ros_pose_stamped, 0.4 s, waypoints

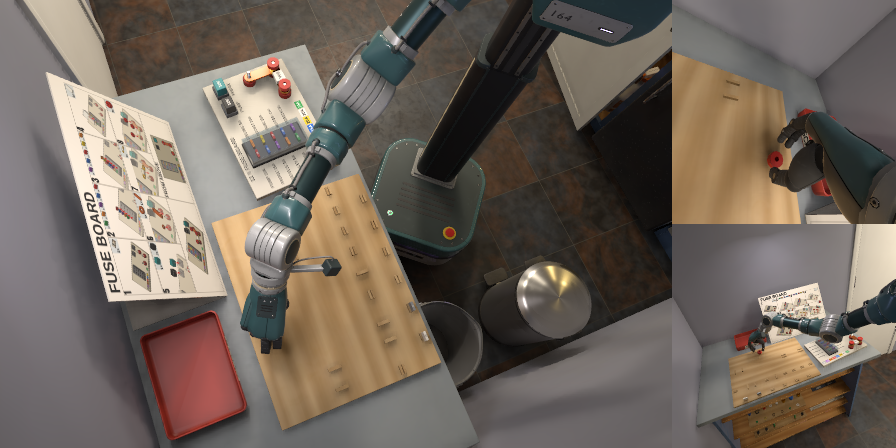R 696 -312 52, 1 0 -100, 98 20 1, 39, tips 15 20 125, 24 74 125, 6 73 125, -10 40 66, -22 39 60. Base. Camera 796 -244 1045, -32 -2 -95, -31 95 8
pose: {position: {x: 0.6961, y: -0.3124, z: 0.0520}, orientation: {x: 0.634, y: 0.774, z: 0.002, w: 0.003}}
gripper: {position: 0.0386}
thumb: {thumb_x: 0.0151, thumb_y: 0.0198, thumb_z: 0.1245}
index: {index_x: 0.0240, index_y: 0.0736, index_z: 0.1253}
middle: {middle_x: 0.0064, middle_y: 0.0733, middle_z: 0.1254}
ring: {ring_x: -0.0100, ring_y: 0.0401, ring_z: 0.0659}
little: {little_x: -0.0216, little_y: 0.0391, little_z: 0.0597}
base: {forward: 0.0000, left: 0.0000, turn_left: 0.000}

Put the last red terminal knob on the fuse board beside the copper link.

pose: {position: {x: 0.6953, y: -0.3182, z: 0.0318}, orientation: {x: 0.639, y: 0.769, z: 0.001, w: 0.005}}
thumb: {thumb_x: 0.0150, thumb_y: 0.0199, thumb_z: 0.1245}
index: {index_x: 0.0243, index_y: 0.0743, index_z: 0.1253}
middle: {middle_x: 0.0064, middle_y: 0.0732, middle_z: 0.1254}
ring: {ring_x: -0.0100, ring_y: 0.0400, ring_z: 0.0659}
little: {little_x: -0.0213, little_y: 0.0391, little_z: 0.0589}
base: {forward: 0.0002, left: 0.0000, turn_left: 0.000}
